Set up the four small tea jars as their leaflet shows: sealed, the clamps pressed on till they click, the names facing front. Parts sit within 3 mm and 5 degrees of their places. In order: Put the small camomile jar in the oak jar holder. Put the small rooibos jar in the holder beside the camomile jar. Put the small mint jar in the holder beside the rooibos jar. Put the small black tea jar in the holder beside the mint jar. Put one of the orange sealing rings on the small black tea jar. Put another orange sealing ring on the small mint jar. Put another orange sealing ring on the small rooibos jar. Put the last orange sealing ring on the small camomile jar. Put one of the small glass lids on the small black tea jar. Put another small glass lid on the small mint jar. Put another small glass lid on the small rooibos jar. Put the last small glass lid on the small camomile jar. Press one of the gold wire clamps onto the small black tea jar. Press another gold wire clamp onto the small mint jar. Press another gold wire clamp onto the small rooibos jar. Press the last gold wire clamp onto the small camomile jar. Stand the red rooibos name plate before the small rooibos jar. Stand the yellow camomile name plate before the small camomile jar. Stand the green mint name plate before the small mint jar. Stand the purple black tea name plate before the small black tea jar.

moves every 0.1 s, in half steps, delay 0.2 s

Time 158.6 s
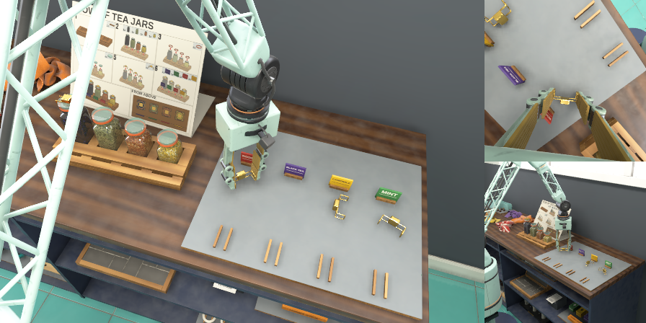C552 R512699394500600500413500451060e471517340

R483504490500480500500
R484512491500488500500
R490516494
R497514498
R498504499500500500516
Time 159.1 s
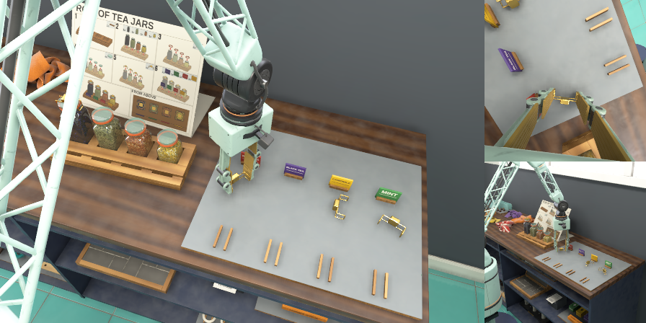C552 R508701392500600500423500436060e470517341

hold
R500500500
hold
hold
hold
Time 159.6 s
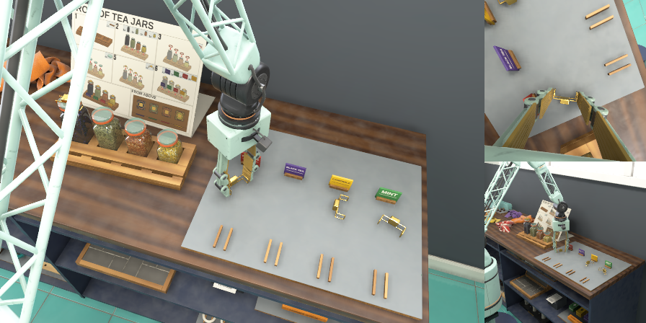C552 R508702391500600500423500436077e470517341

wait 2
R500490500
R500476500
R499456502495500497500
R498446503491500492460
R495450504482500487500
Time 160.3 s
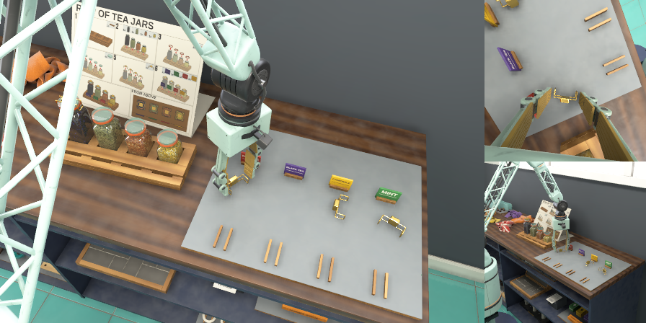C552 R508697391501600499423500436076e468515338

R496464502478500483500
R496480507476500482500
R496484507479500481500
R494488510481500485500
R494492510483500486500
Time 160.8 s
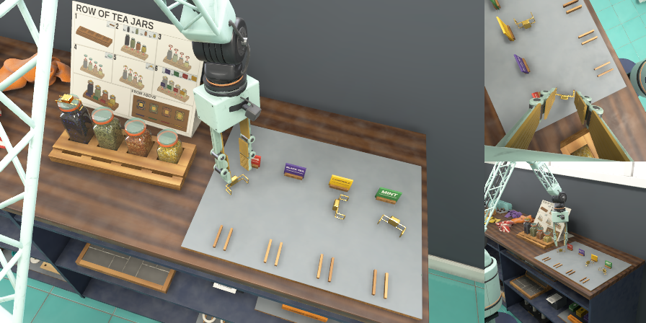C552 R507688393514598483423500436038e458514342

R493494512483500486500
R489496512481500485500
R488500514479500484500
R488504514478500483500
R486508517475498479500
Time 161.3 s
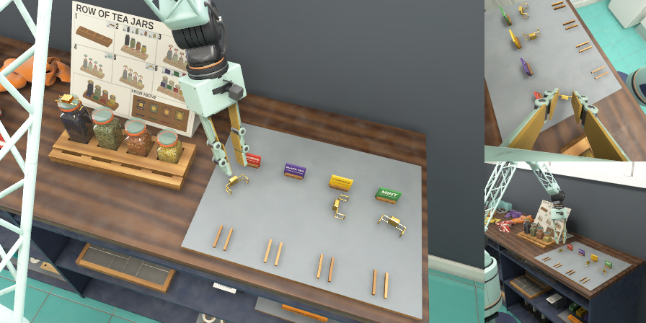C552 R504686396526591468423500436036e453519353

R482510520472498477500
R480512523470500476500
R483514522474500478500
R482520524481500485500
R481524521490500490500
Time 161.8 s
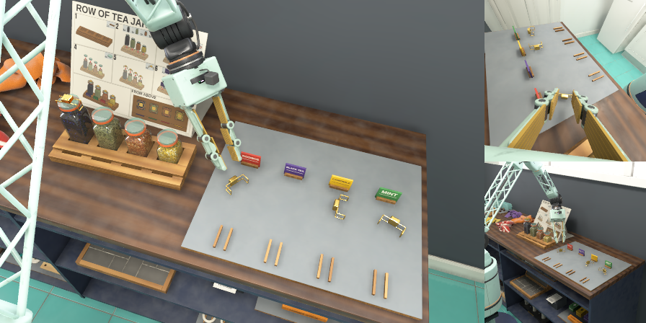C552 R500689401542575449423500436036e446532374

R491522508
R502520497
hold
hold
R500500500
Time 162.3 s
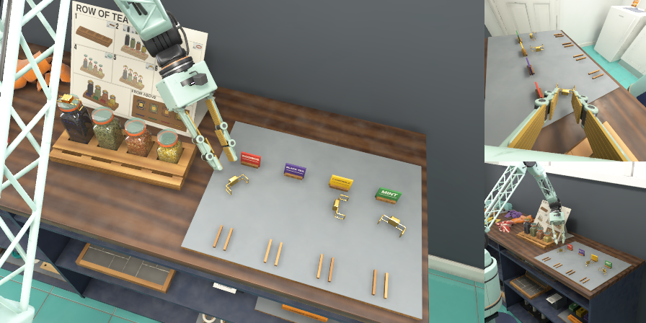C552 R499694403546570446423500436036e444538381

hold
hold
hold
R504508493
R510516487499498502500
R515526481
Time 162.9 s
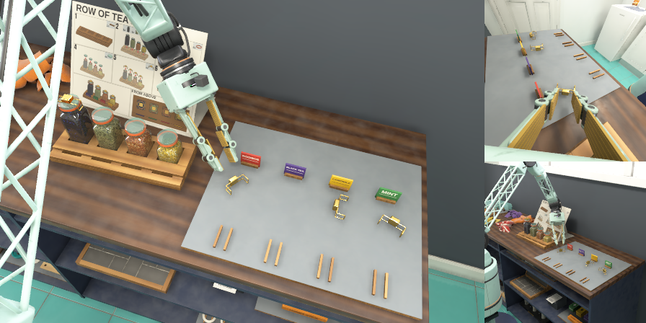C552 R499694402546571446423500436036e444538381

R517530478500498500500
R516526479
R512516486
hold
R501502498
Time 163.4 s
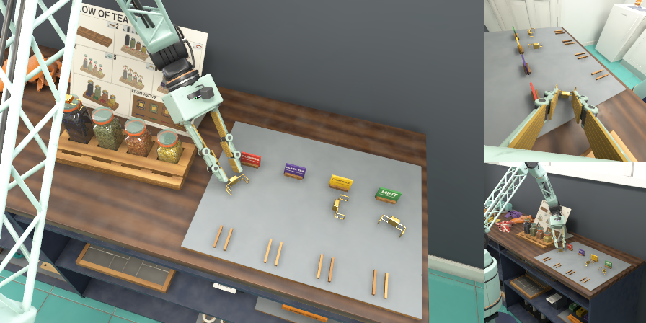C552 R503700398546571446424500435036e448540383

hold
R500500500500500500478
hold
hold
hold
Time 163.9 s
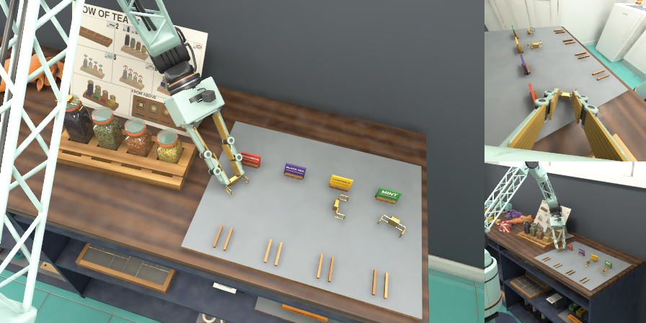C552 R503700397546571446424500435036e448540383

hold
hold
hold
hold
R500490500
R500476500502500501500
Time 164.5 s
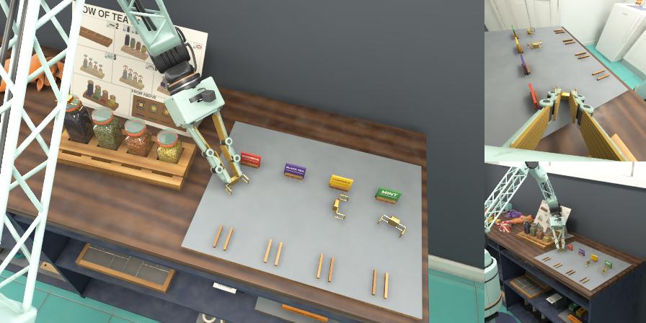C552 R503700397546571446424500435022e448540383

R500462500514500512500
R501458498527500525500
R503464495540500535500
R503474495548500541500
R505480496546502540500
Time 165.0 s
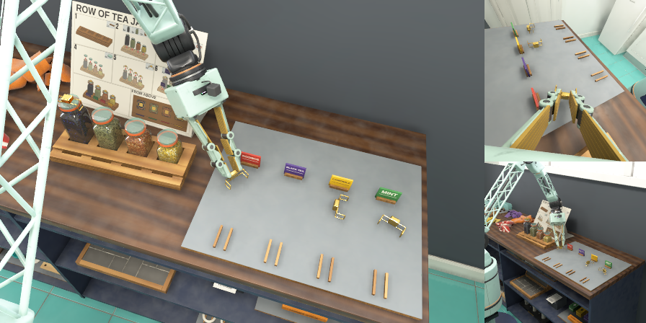C552 R503692397536583458425500434022e450527366

R506482497540502535500
R507488495533500531500
R507492492531500527500
R507496492531500527500
R507496492531500527500
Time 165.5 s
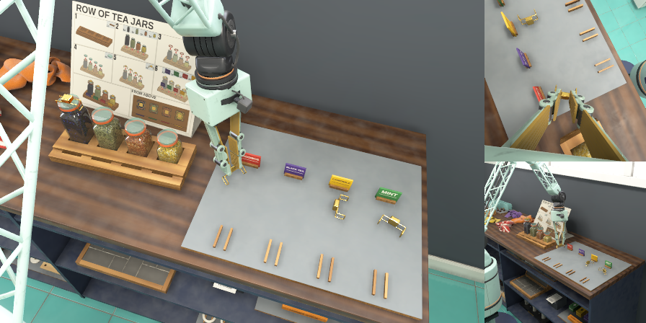C552 R504689396509599489425500434022e459513341

R509500492531500527500
R510502490529502526500
R510506490529502526500
R508506491531500527500
R508506491531500527500
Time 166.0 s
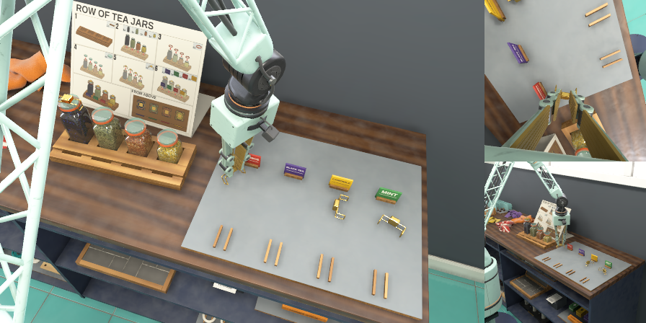C552 R506689393487598514424500435022e470511328

R507506492531500527500
R509506492532500528500
R511510488537500533500
R512512486540500535500
R516518484534500529500
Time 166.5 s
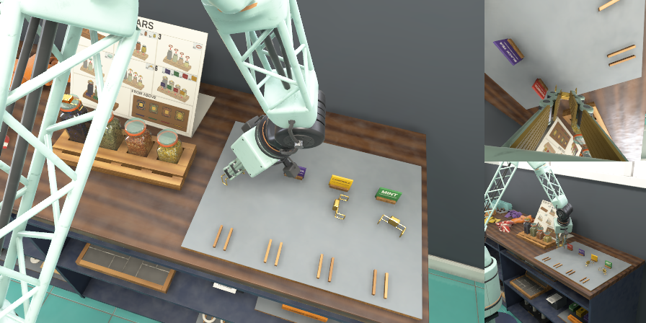C552 R508690391465585540425500434022e489517322

R519526479521500519500
R512530484508500509500
R504528493
R498518499
hold
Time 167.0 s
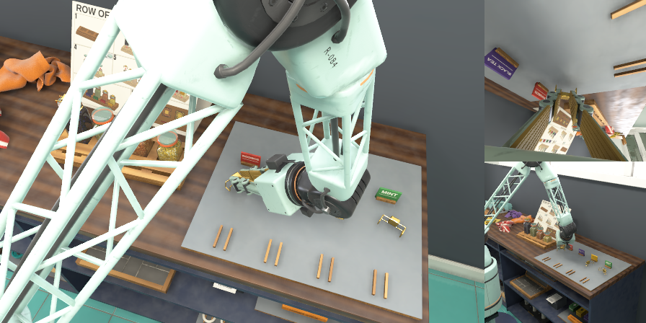C552 R512696387453570554424500434022e509529319

hold
hold
R500502500500500500513
hold
hold
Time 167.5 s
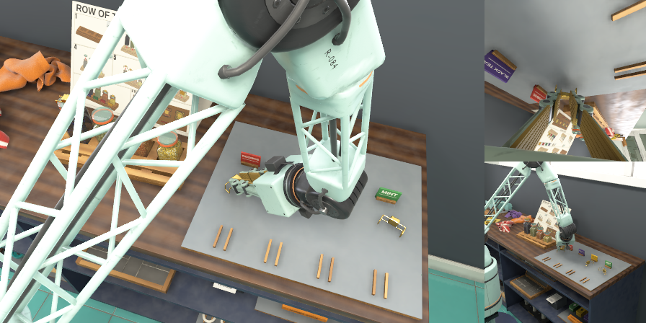C552 R512697387454571553425500434023e509529320

hold
hold
R500498500497500498500
R499496502492500493500
R495494504483500486500
R493494505474500478500
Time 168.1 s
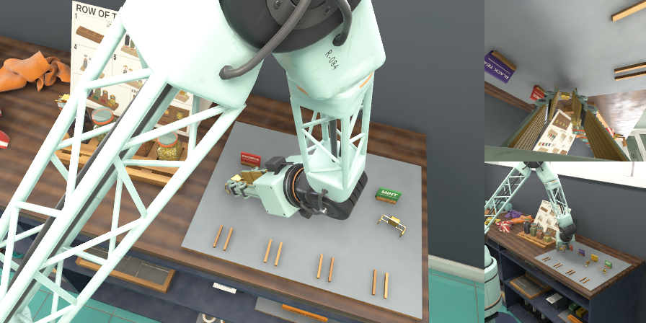C552 R512697387454572552424500434036e507528320

R491492508468500472500
R492494509463500467500
R492496509463500467500
R493498508467500469500
R495500509469500473500
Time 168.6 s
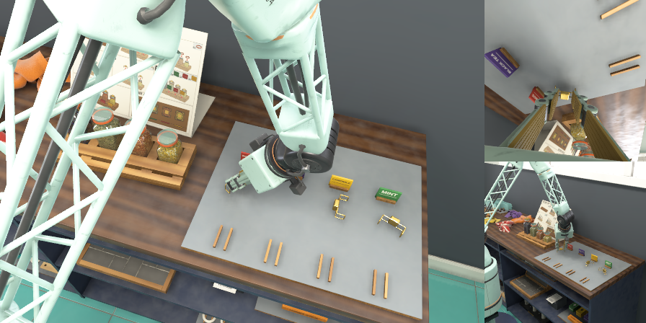C552 R510696389471590532424500435036e485517326

R495502509471500474500
R495502509471500474500
R495502509475500476500
R496504507480500482500
R498504503488500489500
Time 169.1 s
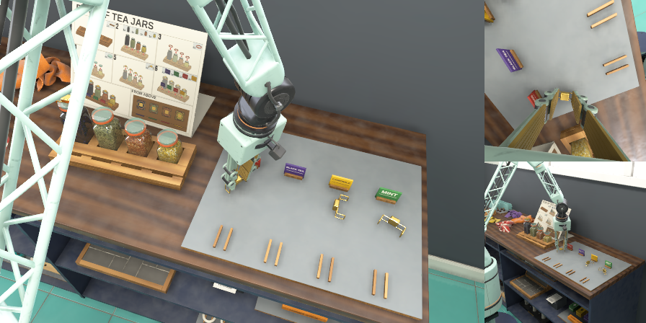C552 R508696391493599508424500435036e470514335

R499502502494500494500
R500500500498500499477
hold
hold
hold
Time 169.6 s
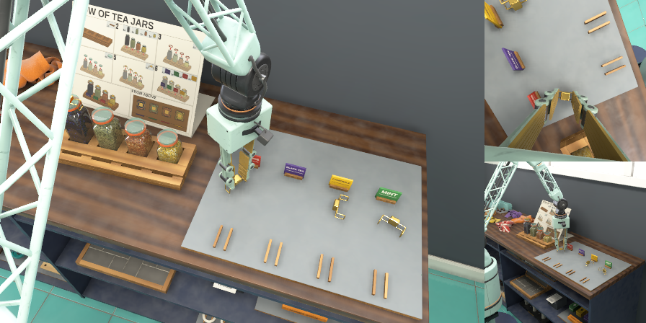C552 R508697391500600500424500435025e468515338

hold
hold
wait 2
R500490500
R497474501
R491450504
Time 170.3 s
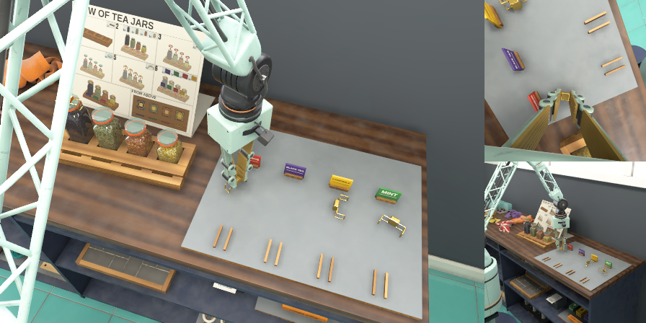C552 R508697391500600500424500435022e468515337

R480434507500504500500
R457424514497514501500
R434424522497522501500
R416434530499528502500
R407446534501534503500
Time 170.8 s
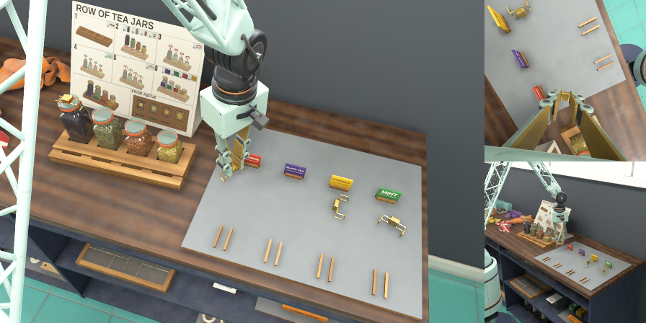C552 R502681394501600500420501440022e456507328

R400458537500538504500
R396464537500538504500
R395470539500538504500
R395474539501538505500
R394478540501538505500
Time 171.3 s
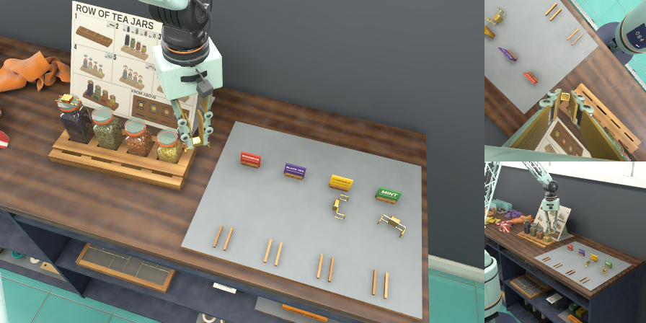C552 R474668404502600499404502471022e440502324

R393478538501536505500
R391478537501538505500
R392478539501538505500
R392478539501536505500
R392478539501532505500
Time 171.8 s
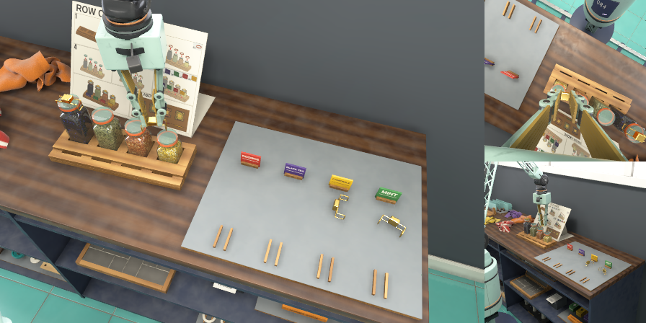C552 R450662412502600499400502501022e428501325

R397482538501526505500
R407486534501516505500
R427502527500508504500
R448514518
R473524510
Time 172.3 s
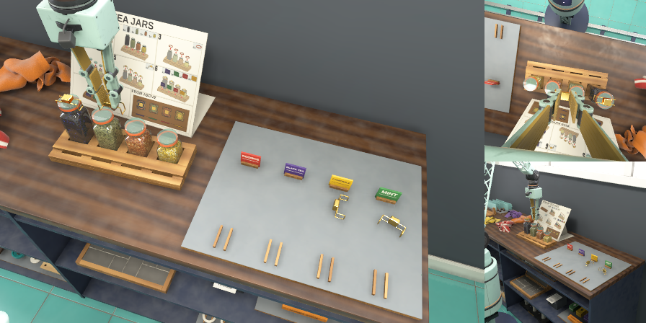C552 R423657422502600500403502524022e419502328

R492524502
R500516500
hold
hold
hold
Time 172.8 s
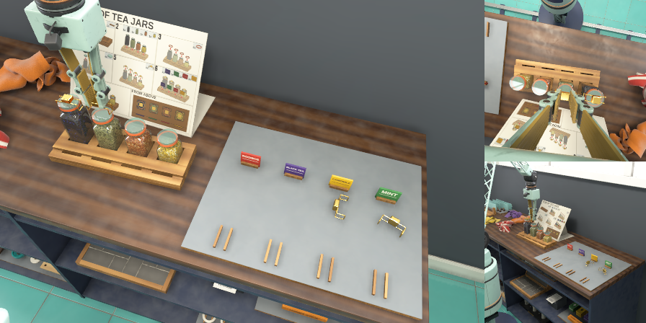C552 R419662423500600499403500524022e418504331

hold
R500506500
R502514501
R502520501
R500520500
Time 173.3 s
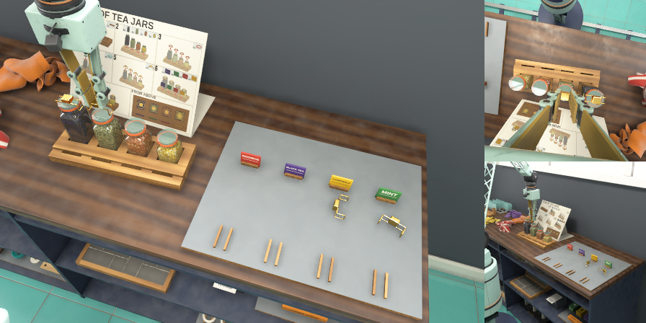C552 R419663423500600500403500524022e418504332

R500520500
R500520500
R500518500
R500514500
R500508500
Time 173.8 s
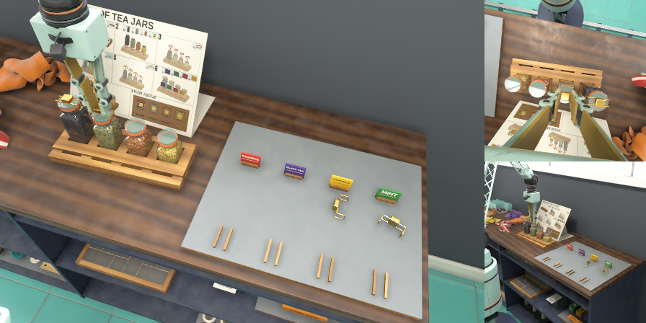C552 R419668424500600499403500524022e419505336

hold
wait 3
R500512500
R500522500
R500530500500500500500
R499534497
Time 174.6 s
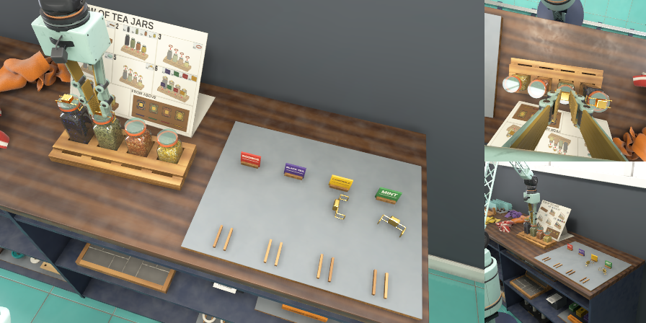C552 R419669424500600500403500524022e419505336

R499534497
R499530497
R501520498
R501508498
R501496498
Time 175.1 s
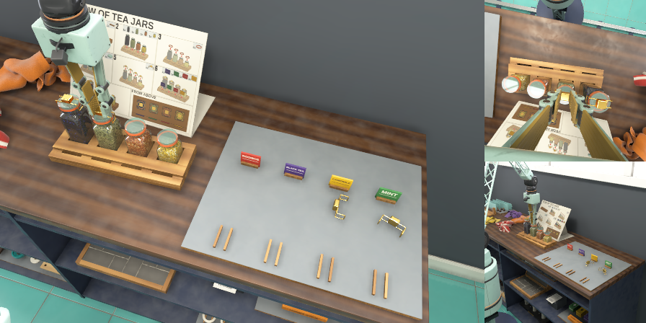C552 R419670424500600501403500524022e419505336

R499486497
R498482499
R500484500
hold
hold
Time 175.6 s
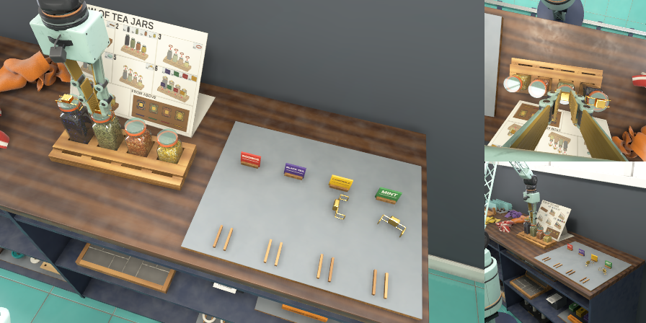C552 R419667423500600501403500524022e418505334

hold
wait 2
R498506499
R498512499
R500512500
R500506500
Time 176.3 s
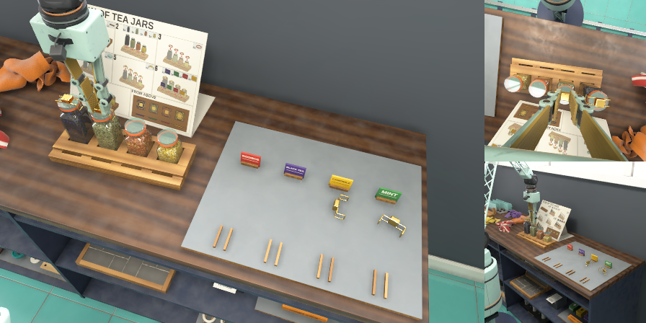C552 R419668423500600500403500524022e418505335

hold
R500500500499500502513
hold
hold
hold
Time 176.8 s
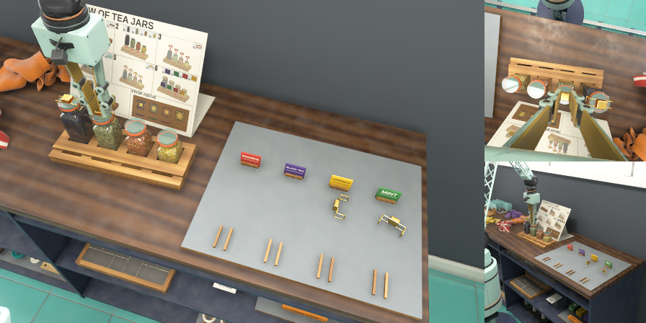C552 R419670424500600501403500524022e419505336

hold
hold
R500500500
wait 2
R500490500
R503476499
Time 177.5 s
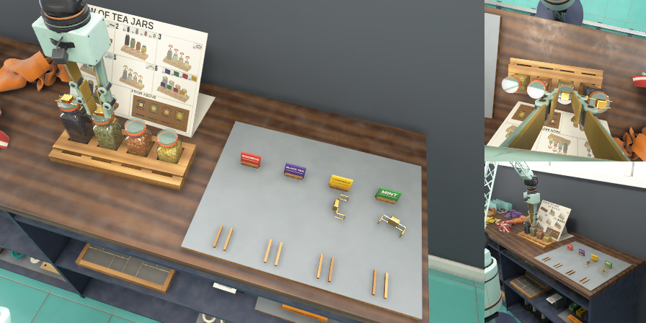C552 R419669423500600500403500524036e419505336

R511462497
R523460492498500499500
R551472483497496498500
R578488476495492497500
R598506471491484495500
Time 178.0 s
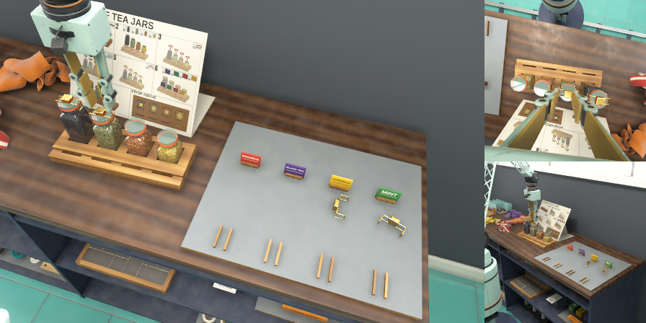C552 R424662422500600499403500523035e420503330

R604518468486476492500
R610526466482470487500
R610526466478464485500
R610526466477462484500
R609528468478460483500
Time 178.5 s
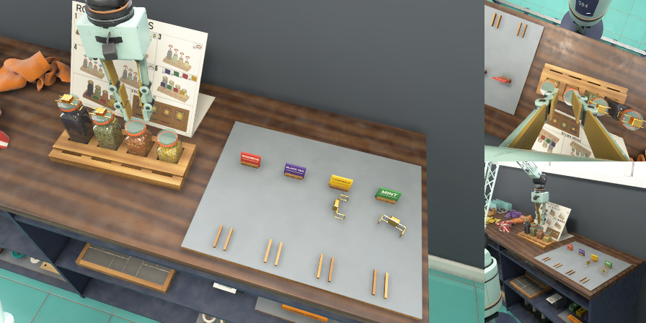C552 R451665413506599489400506500035e430505334

R610528466478460483500
R608526465478460483500
R610526466478460483500
R610526466478460483500
R609526468478460483500
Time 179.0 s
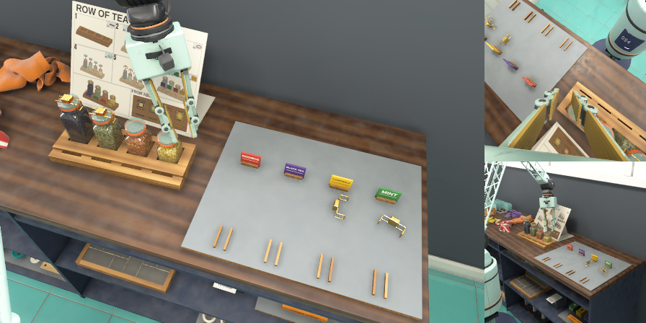C552 R479672405522594476408513464036e438510343

R610526469478458483500
R610526469478458483500
R609526468478460483500
R609526468479458484500
R609524468480458482500
